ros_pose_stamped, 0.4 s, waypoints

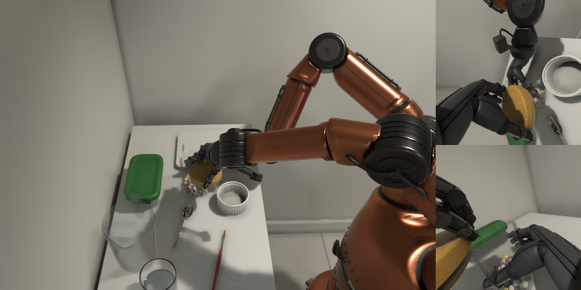R 600 -219 68, 76 53 -37, 57 -82 1, 80, tips 12 -8 104, 18 86 105, 3 84 106, -11 83 103. L 573 -143 145, 41 -1 -91, 2 100 -1, 79, tips 12 5 105, 18 -87 105, 3 -86 105, -10 -80 102. Camera 561 525 851, -2 -74 -68, -100 3 0
right_pose: {position: {x: 0.6003, y: -0.2194, z: 0.0679}, orientation: {x: -0.790, y: -0.251, z: -0.535, w: 0.166}}
right_gripper: {position: 0.0802}
right_thumb: {thumb_x: 0.0122, thumb_y: -0.0081, thumb_z: 0.1039}
right_index: {index_x: 0.0178, index_y: 0.0857, index_z: 0.1052}
right_middle: {middle_x: 0.0034, middle_y: 0.0836, middle_z: 0.1064}
right_ring: {ring_x: -0.0105, ring_y: 0.0830, ring_z: 0.1030}
left_pose: {position: {x: 0.5729, y: -0.1429, z: 0.1447}, orientation: {x: 0.008, y: 0.977, z: -0.005, w: 0.211}}
left_gripper: {position: 0.0790}
left_thumb: {thumb_x: 0.0124, thumb_y: 0.0049, thumb_z: 0.1048}
left_index: {index_x: 0.0179, index_y: -0.0872, index_z: 0.1047}
left_middle: {middle_x: 0.0027, middle_y: -0.0863, middle_z: 0.1053}
left_ring: {ring_x: -0.0104, ring_y: -0.0803, ring_z: 0.1020}

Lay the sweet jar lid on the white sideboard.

right_pose: {position: {x: 0.6002, y: -0.2194, z: 0.0678}, orientation: {x: -0.791, y: -0.250, z: -0.533, w: 0.167}}
right_gripper: {position: 0.0806}
right_thumb: {thumb_x: 0.0128, thumb_y: -0.0139, thumb_z: 0.1023}
right_index: {index_x: 0.0177, index_y: 0.0909, index_z: 0.1038}
right_middle: {middle_x: 0.0034, middle_y: 0.0895, middle_z: 0.1054}
right_ring: {ring_x: -0.0107, ring_y: 0.0879, ring_z: 0.1028}
left_pose: {position: {x: 0.5367, y: -0.0561, z: 0.1159}, orientation: {x: 0.049, y: 0.977, z: -0.009, w: 0.210}}
left_gripper: {position: 0.0644}
left_thumb: {thumb_x: 0.0152, thumb_y: -0.0401, thumb_z: 0.1018}
left_index: {index_x: 0.0168, index_y: -0.0570, index_z: 0.1074}
left_middle: {middle_x: 0.0032, middle_y: -0.0701, middle_z: 0.1052}
left_ring: {ring_x: -0.0105, ring_y: -0.0799, ring_z: 0.1020}
